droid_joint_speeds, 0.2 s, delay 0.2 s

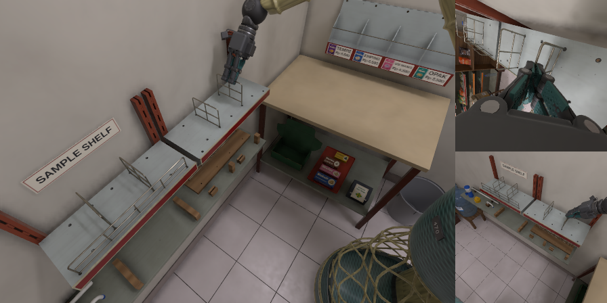R joints 147 30 5 84 14 -55 -2, 852 -349 443, 25 60 -76, -26 -71 -65, 2. Torso joints 627. Base. Camera 617 352 951, 22 -58 -79, -96 -29 -6

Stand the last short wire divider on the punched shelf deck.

[-0.03, 0.13, 0.05, 0.04, 0.04, 0.05, -0.10, 1.00, 0.000, 0.000, 0.000, 0.00]
